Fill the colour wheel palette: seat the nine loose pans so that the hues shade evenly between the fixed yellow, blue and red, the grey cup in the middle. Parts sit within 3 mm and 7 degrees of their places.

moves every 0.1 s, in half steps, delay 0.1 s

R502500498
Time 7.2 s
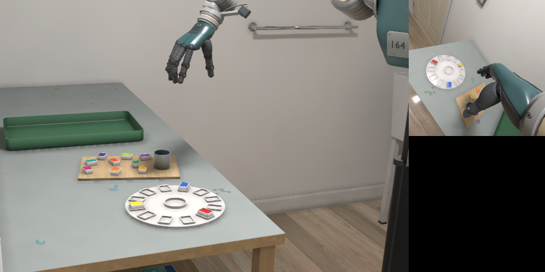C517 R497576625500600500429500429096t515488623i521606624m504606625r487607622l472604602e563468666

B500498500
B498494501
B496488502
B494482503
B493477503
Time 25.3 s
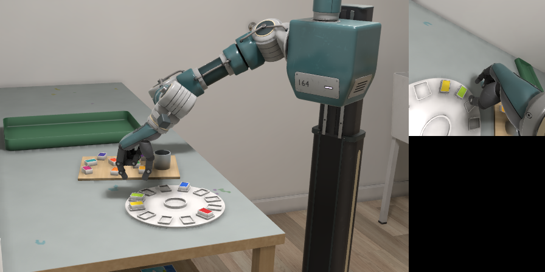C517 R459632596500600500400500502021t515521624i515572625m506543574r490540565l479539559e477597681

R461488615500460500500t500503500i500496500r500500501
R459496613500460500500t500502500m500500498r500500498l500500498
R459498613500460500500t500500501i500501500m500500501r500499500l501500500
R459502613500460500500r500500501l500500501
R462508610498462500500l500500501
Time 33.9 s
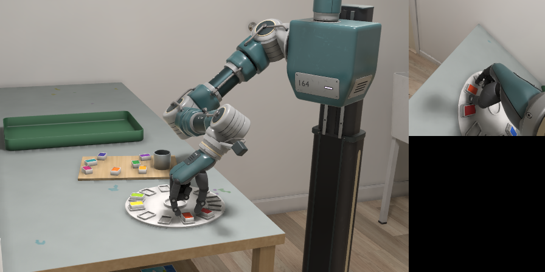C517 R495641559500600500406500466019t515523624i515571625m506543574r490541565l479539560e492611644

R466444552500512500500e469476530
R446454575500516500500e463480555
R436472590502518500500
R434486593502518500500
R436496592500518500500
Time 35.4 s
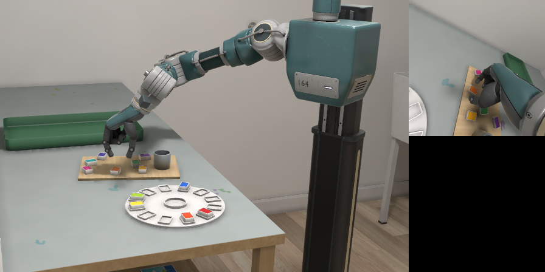C517 R446632626500600500401500511020t515523625i515572625m506544574r490540566l479539560e480590704

R489526521500506500500
R497518510
R500510502
hold
hold
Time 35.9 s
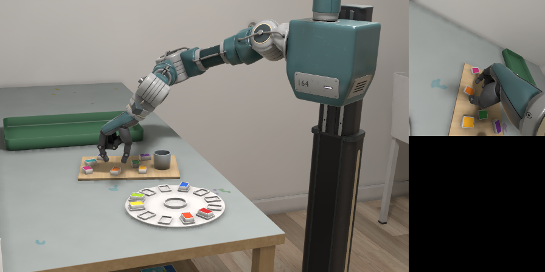C517 R443638630500600500401500515020t515523625i515572625m506544574r490540566l479539560e481588709

hold
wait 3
R504508501500498500500
R504518501
R504526501
R502528500t500504500i500498500
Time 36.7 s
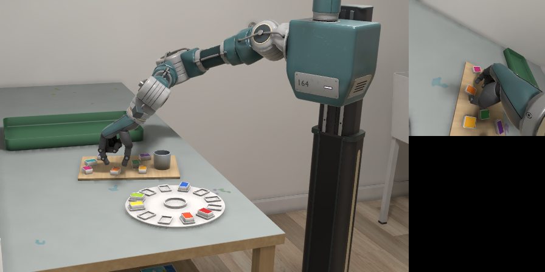C517 R443641630500600500401500514020t515523625i515572625m506544574r490540566l479539560e481589709

R502522500t500506500i500496500
R504512501t500506500
Rt500505500i500496500
Rt500505500i500496500
Rt500504500i500496500
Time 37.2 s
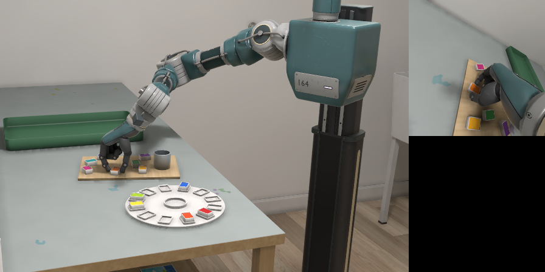C517 R443645630500600500401500514010t515530625i515567625m506544574r490540566l479539560e482590709

Rt500505500i500496500
Rt500501499i500499500
Rt500504498i500496499m500500498r500500499l500500499
Rm500500497r500500497l500500498
Rt500506499i500495499m500500497l500500497
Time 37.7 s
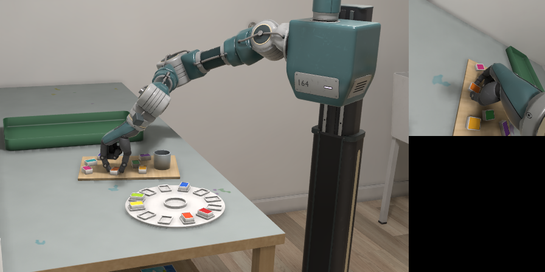C517 R443645630500600500401500514008t515532624i515566625m506544572r490540565l479539559e482590709

Rm500500497r500500497
Rt500505499m500500497r500501498l500501498
Ri501495499
hold
R502496500
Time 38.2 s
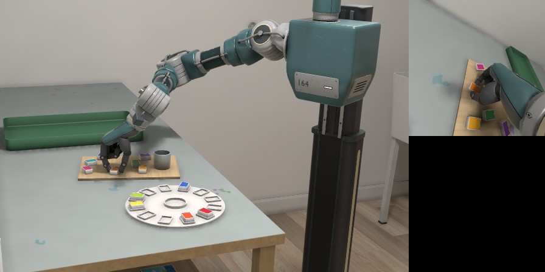C517 R443645630500600500401500514007t515532624i515566626m506544569r490541562l479540556e482590709

R502484500
R505468497
R511452483
R521442465
R538446433
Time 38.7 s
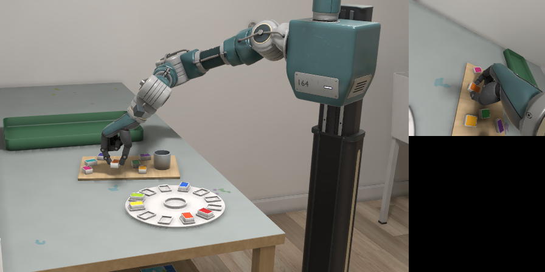C517 R445637627500600500401500514007t515532624i515566626m506544569r490541561l479540556e481590707

R555458405502502500500e487548399
R565476390e492548377
R565488386500502500500e501542373
R567496387500502500500e500518377
R567498389e489474381
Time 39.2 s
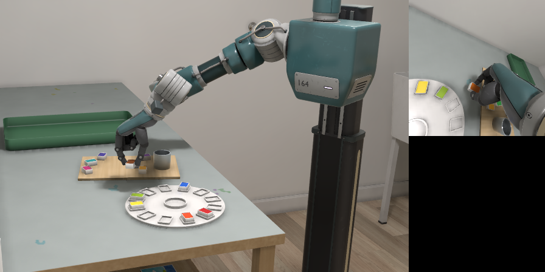C517 R461630597501600500401500516007t515532624i515566626m506544569r490541561l479540556e478601673

R565498388500502502500e487448385
R565500388e499452383
R565508388498502500500e519472384
R562516394e531478389
R551528415500502500500e535490414
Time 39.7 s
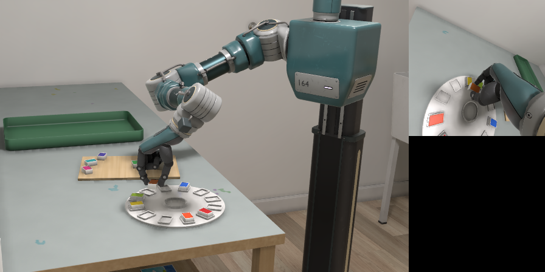C517 R476631569500600500402500518007t515532624i515566626m506544569r490541561l479540556e479592647

R537540441e533504440
R523544467e525516469
R510538485498500500500
R505524497
R504512501
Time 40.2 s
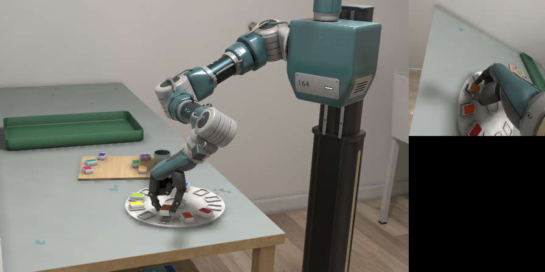C517 R483641557500600501402500519007t515532624i515566626m506544569r490541561l479540556e486593632

R504504501
hold
hold
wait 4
R500502500500502500500
R500504500500504500500
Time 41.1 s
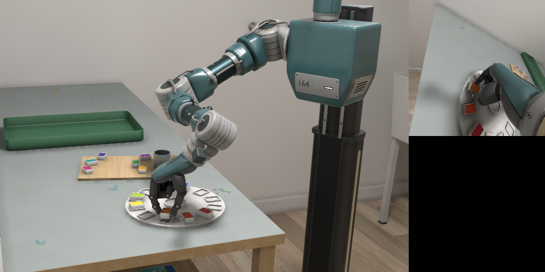C517 R483643557500600500402500519007t515532624i515566626m506544569r490541561l479540556e487594632

R502508500
R502510500
R502510500
R502508500t501503499i500496499r500500499l500500499
Rt500501500i500499500l500500499
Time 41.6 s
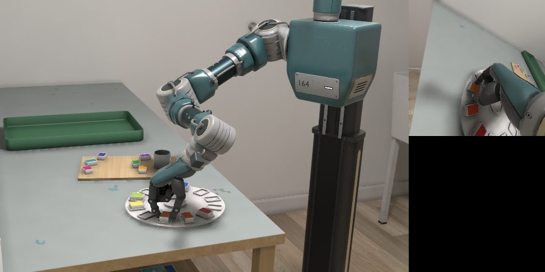C517 R483645557500600500402500520007t515533624i515566626m506544569r490541561l479540556e487595632

R504502501t500499500i500501500r500500501l500500501
Rt500499500i500502500r500500501l500500501
Rt500498500i500502500
Rt500497500i500503500
Rt500494500i500505500m500500501
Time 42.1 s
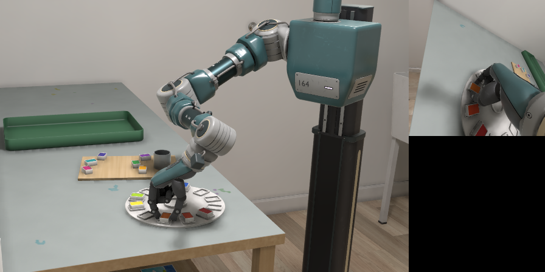C517 R483645557500600500402500520010t515530624i515568626m506544569r491541562l478540556e487595632

Rt500494500i500505500m500500502r500500502l500500501
Ri500502500m500499503l500500502
Ri500498500m500500504
Rr499500502
R502496500l501500501
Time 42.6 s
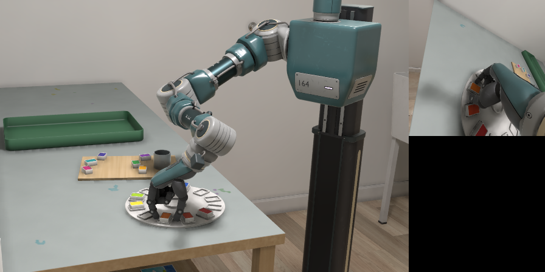C517 R483646557500600500402500520018t515524624i515571626m506543572r491541564l478540558e488596632

R502486502m500500502r500500502
R501470504t500498500i499501500m500500501
R498452514500498500500l500499501
R493440531500494500500i500501500e470470526
R482442564500492500500e447446557
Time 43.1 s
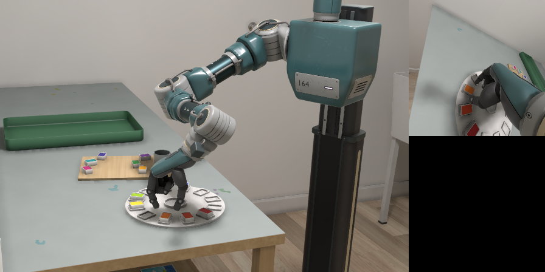C517 R482636561500600500402500518020t514522624i515571626m506543574r490541566l479539559e484592635

R474454595500490500500e433424585
R469472613500490500500e436416604
R470488619502490500500e453438614
R470496619502490498500e469464625
R471500617500490498500e482476633
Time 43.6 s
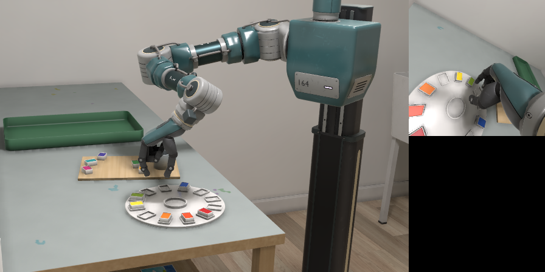C517 R475629587499600500400500510020t514522624i515571626m506543574r490541566l478539560e471576657

R469500617500490500500
R468500619502490500500
R470504619502490500500
R471508613500490500500
R476514595500492500500
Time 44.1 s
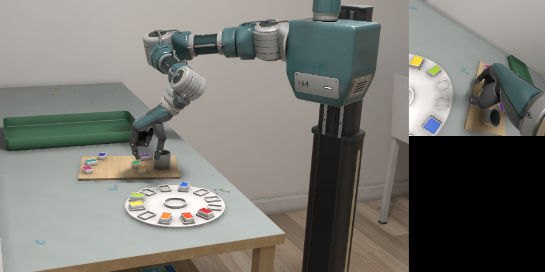C517 R466630619500600500400500500020t514522624i515571626m506543574r490541566l478539560e471570695

R483522572500494500500
R489528545502494500500
R494530525
R498522512
R501510504
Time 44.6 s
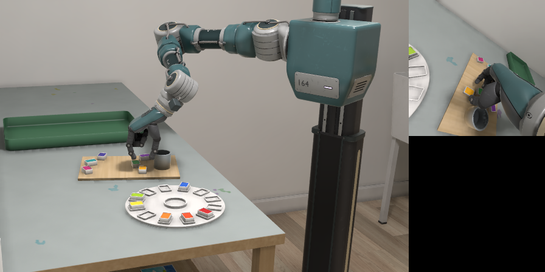C517 R462637634500600501400500495020t514522624i515571626m506543574r490541566l478539560e478566714

R502504500
hold
hold
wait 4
R504506501
R506516501
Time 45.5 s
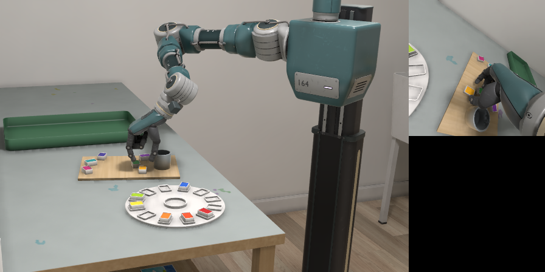C517 R462638634500600500400500495020t514522624i515571626m506543574r490541566l478539560e478566714

R506526499
R504528499t501503500i500497500
R502522500498502500500t501505500i500494500
R502512502
R502504500500500500500t500505500i500494500
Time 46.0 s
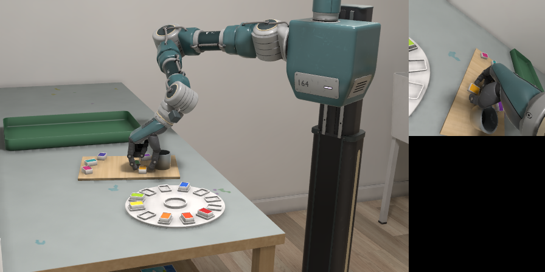C517 R462644634500600500400500496015t515525624i515567626m506543574r490541566l478539560e477568713

Rt500504500i500494500
Rt500504500i500494500
Rt500499500i500497500
Rt500504499i501495498m500500499r500500499l500500499
Rm500500497r500500497l501501498
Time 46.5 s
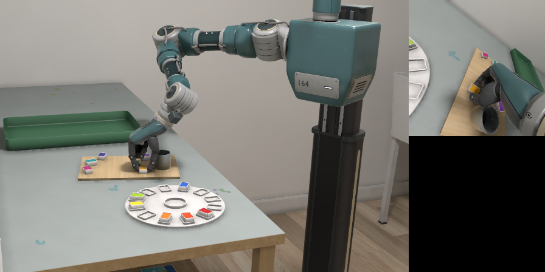C517 R462645634500600500400500496010t515528625i515562626m506543574r490541566l478539560e477568712

Rt501508499i501494499l501500497
Rt500507499i500495499m500500497r500500497l501500497
Rt500506499m500500497r500500497l500500498
hold
hold
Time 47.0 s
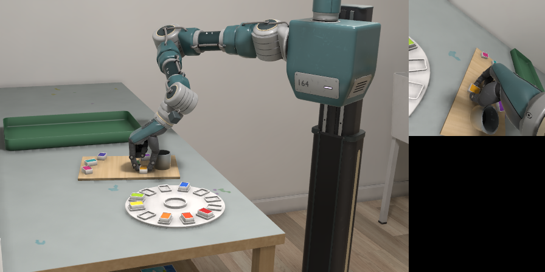C517 R462645634500600500400500496009t515529625i515562626m507544570r490541562l479539556e477568712

R504486501
R504472499
R504454486500506500500
R504442470500514500500
R509446439500522500500
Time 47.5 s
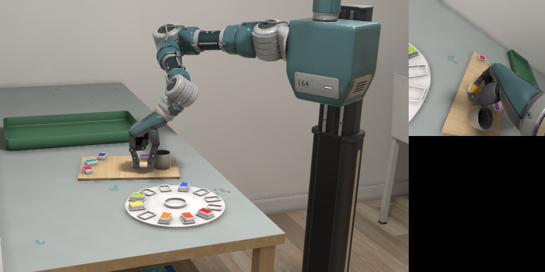C517 R462638632500600500400500499009t515529625i515562626m507544569r491541561l479539556e477567712

R513456409502528500500
R516472389502532500500e462524361
R519486386500532500500
R519494388500532502500
R519498388500530502500e501504359
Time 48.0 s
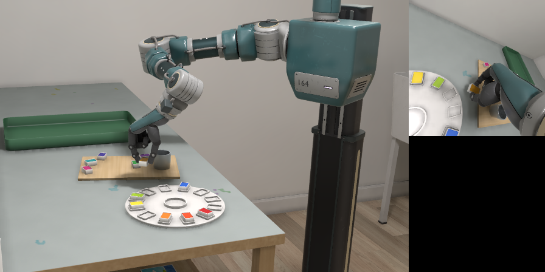C517 R466630603500600500404500529009t515529625i515562626m507544569r491541561l479539556e469575674

R519500388500530500500e509470358
R519502388500530500500e521452358
R518510390500532500500e534450364
R516518395500530502500e547476376
R513528415500526502500e549508404
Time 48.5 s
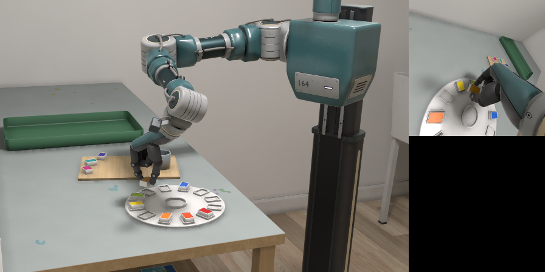C517 R469632575500600500416500554009t515529625i515562626m507544569r491541561l479539556e473567643

R511540443500520500500
R504540470498514500500
R504534488498508502500
R505522497
R502512498500502500500
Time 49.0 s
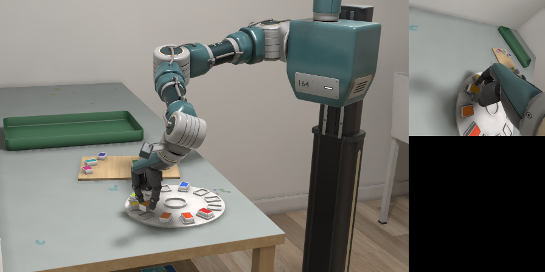C517 R471641563500600500424500565009t515529625i515562626m507544569r491541561l479539556e483571626

R502504500
hold
hold
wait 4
R502502500
R500504500500502500500
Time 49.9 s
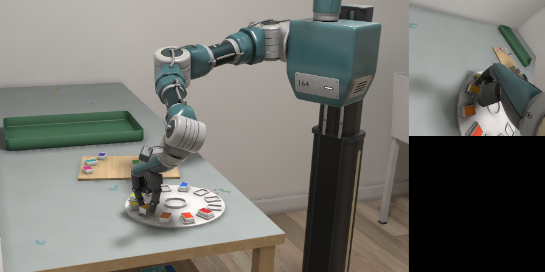C517 R471642563500600500425500566009t515529625i515562626m507544569r491541561l479539556e483572625

R502508500
R504510499
R502510500
R502506500t501504499i501496499m500500499l500501499
R502504500t500501500i500498500m500500499l500501500
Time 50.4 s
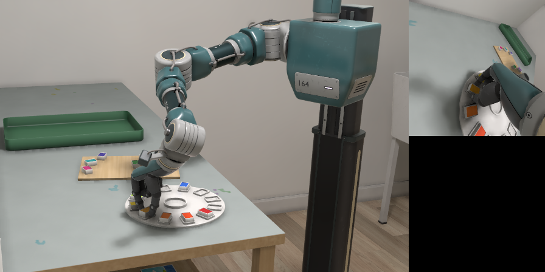C517 R470645563500600500425500567009t515529625i515562626m507544569r491541561l479539556e484574625

Rt500499500i500501500m500500501l500500501
R504500501t500499500m500500501l500499501
Rt500498500i500502500
Rt500497500i500503500
R502500500t500495500i499508500r500500501
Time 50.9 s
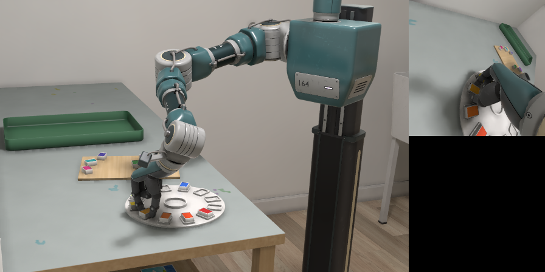C517 R470645563500600500425500567012t515527625i515564626m507544569r490541561l478539556e484574625

Rt500496500i499509499m500500502r500500502l501500502
Rt500498499i500506499r500500503
Ri500501500r499500503
Rt500501500m500500502l500500502
R502496500i500498500m500500502r500500502
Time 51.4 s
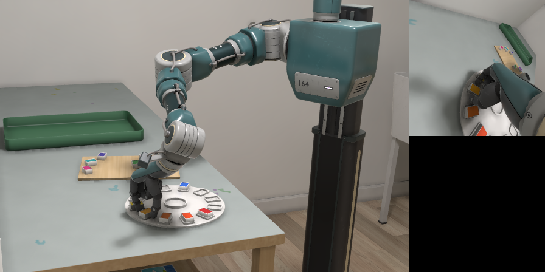C517 R470645563500600500425500566019t515523624i515571626m507544572r490541564l479539558e484574625

R502484500
R501468504t500497500i500502500m499500502
R499450518500504500500t500494500i500506500r500500501
R497440536500510500500e476454527
R489444571500518502500e465430545
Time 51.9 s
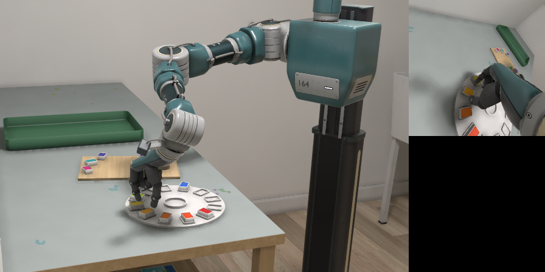C517 R470636567500600500428500569025t515519625i515575626m506544574r490540566l479539559e481568629

R483454603500522502500e455422572
R480472622500522500500
R479490628502524498500
R479496628502524498500
R479500626502524498500
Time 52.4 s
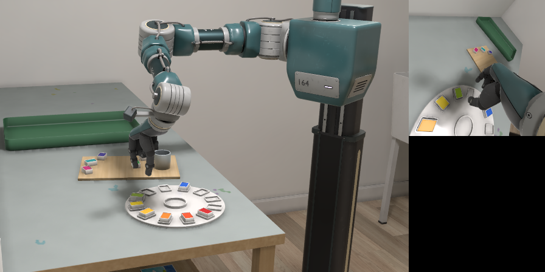C517 R465629595500600500442500581027t515518625i515576625m506544574r490541566l479539559e471558648

R481500627502524500500
R481500627502524500500
R479504626500524500500
R480508622500524500500
R485516603502520500500
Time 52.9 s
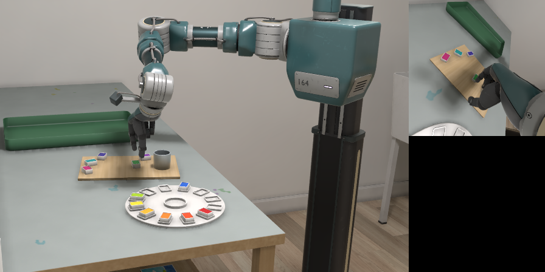C517 R458630633500600499464501593027t515518625i515576625m506544574r490541566l479539559e468559686

R489524577502514500500
R493528547502510500500
R498528526502508498500
R500522512500504500500
R503512505
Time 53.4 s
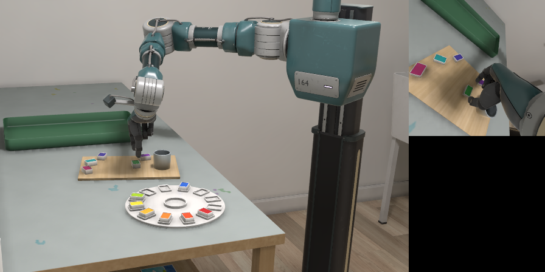C517 R456637645500600500472500596027t515518625i515576625m506544574r490541566l479539559e470562696

R504504501
hold
hold
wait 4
R500506500
R500516498500502500500
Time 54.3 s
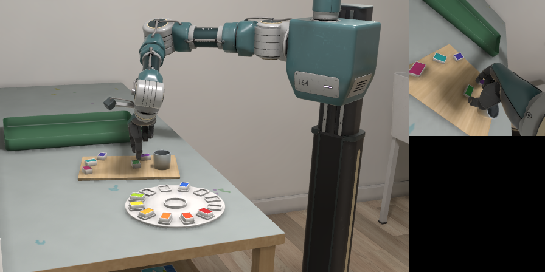C517 R456639645500600500472500596027t515518625i515576625m506544574r490541566l479539559e470562696

R500526498
R502528500t500505500i500497500
R504522501t500507500i500495500
R504512501i500495500
R502504500t500505500i500495500
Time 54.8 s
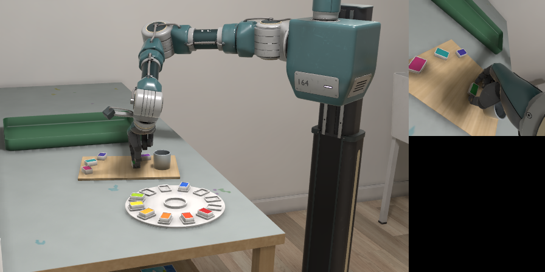C517 R456645645500600500473500596019t515524625i515572626m506544574r490541566l479539559e470564694

Rt500505500i500495500
Ri500495500
Rt500501499i500498499
Rt500504499i500495499m500500498r500500498l500500499
Ri500496499m501500497r500500497l500500497
Rt501506499i500495499
Rm500500497r500500497
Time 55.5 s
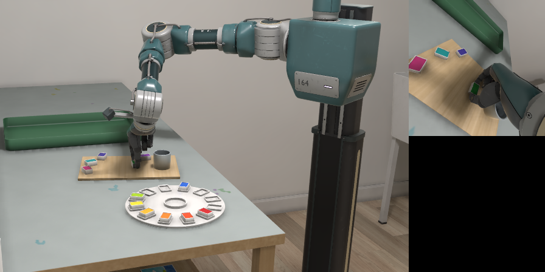C517 R456645645500600500473500596016t515526624i515569625m506544573r490541564l479539558e470564694

Rm500500497l501501498
Rt500505499r500501498
hold
hold
R502484500
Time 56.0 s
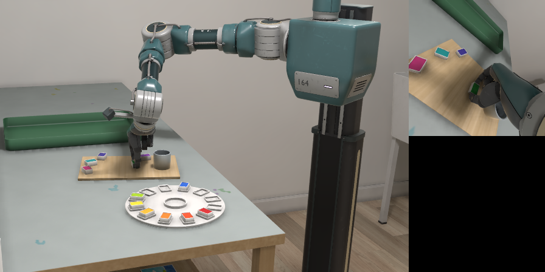C517 R456645645500600500473500596015t515526624i515569625m507544569r490541561l479540555e470564694

R505468497
R508452487500494500500
R511444469500484500500
R520446434500474500500
R530456405502468500500e485482425
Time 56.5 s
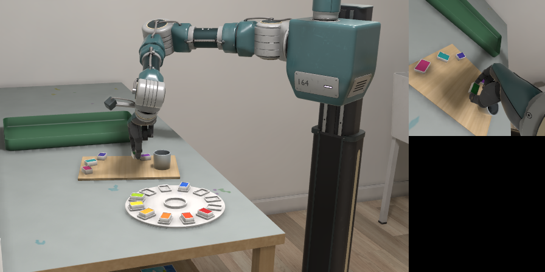C517 R457634640500600500465500594015t515526624i515569625m507544569r490541561l479540555e469561691

R535472388502466500500
R533490384500466500500
R535508386500466500500
R534518392498466500500
R529532413498470500500e509510423
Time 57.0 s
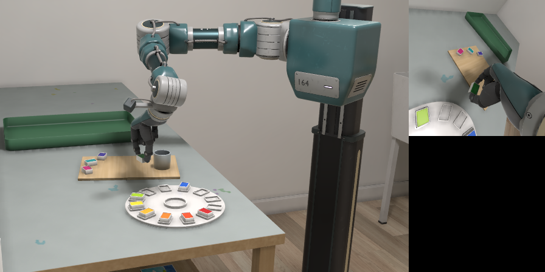C517 R465630612500600501440499580015t515526624i515569625m507544569r490541561l479540555e467560668

R519542438498476502500
R511542465498482502500
R506536487498490500500
R504522499500496500500
R504512501
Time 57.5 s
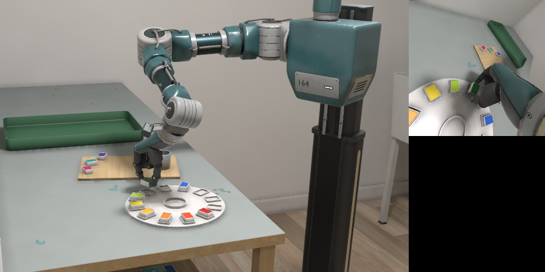C517 R469641597500600500425500566015t515526624i515569625m507544569r490541561l479540555e470564654

hold
R502500500
hold
hold
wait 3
R502502500
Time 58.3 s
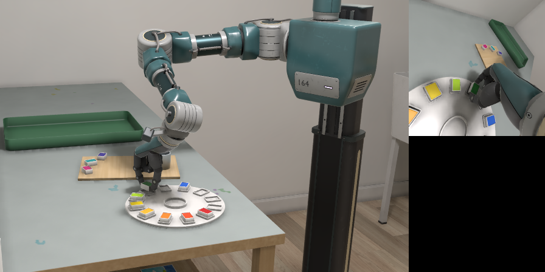C517 R469642597500600500425500566015t515526624i515569625m507544569r490541561l479540555e470565654

R502504500
R504508501500498500500
R504510501
R504510501
R502508500t500504499i501496499
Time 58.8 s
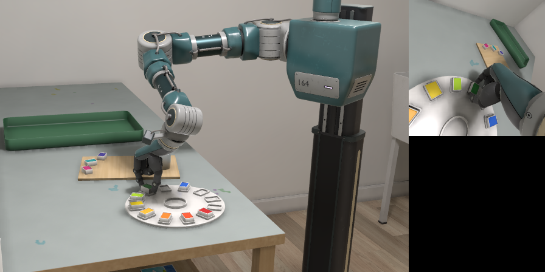C517 R469644597500600500424500565015t515526624i515569625m507544569r490541561l479540555e470566654

Rt500501500i500499500
R504502501t500499500i500501500
R504500501t500499500i500501500
Rt500498500i500502500
Rt500497500i500503500
Rt500494500i500505500m500500501r500500501l500500501
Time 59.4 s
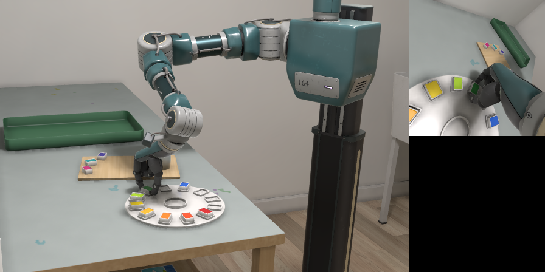C517 R469645597500600500424500565018t515525624i515571625m507544569r490541561l479540555e470567654

Rm500500503r500500502l500500502
Ri500501500m500500504r500499503l500499503
Rm500500504r500499503
Rl500500502
R502496500r499500502l500500502
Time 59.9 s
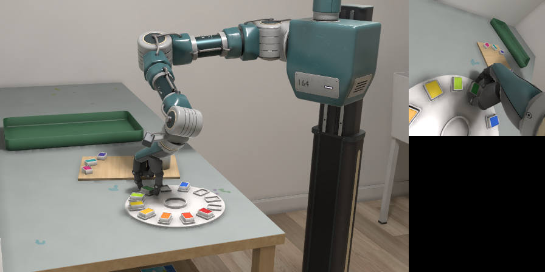C517 R469646597500600500424500565025t515519624i515575625m507543573r491540564l479539558e470567654

R502484500
R500470502t501503500i500498500m500500501
R492452511500504500500i500497500
R480440525500508500500t500505499i500496499m500500498r500500498l500500498e491464535
R456442548500510500500t500501500i500499500m499500500r501500500l501500500
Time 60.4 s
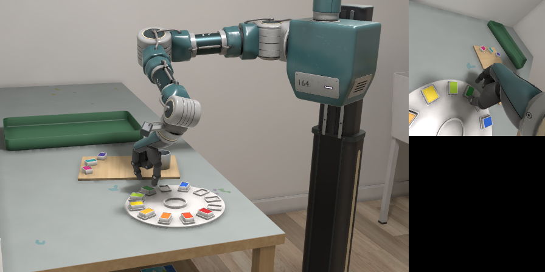C517 R467638599500600500426500567022t515521624i515573625m507543574r490540566l479539560e469564656

R433454571500512500500t500504499i500496499m500500499r500500499l500500499
R421472585500514500500t500499500i500500501m500500501r500500501l500500501
R418488589500514502500t500503500i500498500e497492587
R418496589500514502500t500498501i500502501m500500501e505494578
R418498589502514500500i500501500e507496574
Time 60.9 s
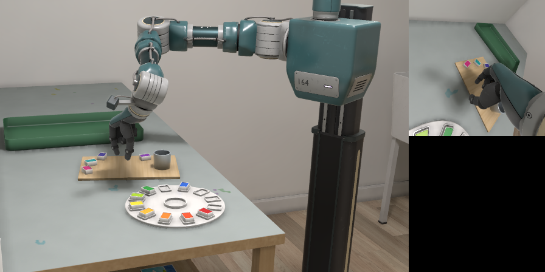C517 R445629622500600500435500576018t515524624i515570625m506543574r490540566l478539560e468558681

R418502589502514500500t500498500e509500564
R421508585500514502500
R435516573500512502500
R451524555500508500500
R469528534500506502500
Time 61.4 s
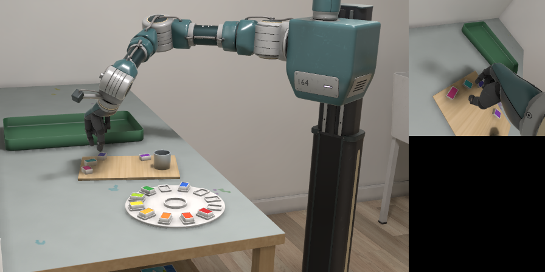C517 R427632642501600500444500583020t515522624i515572625m506543574r490540566l478539560e470558694

R485528518
R497520508
R502512502
R502504500500502500500
hold
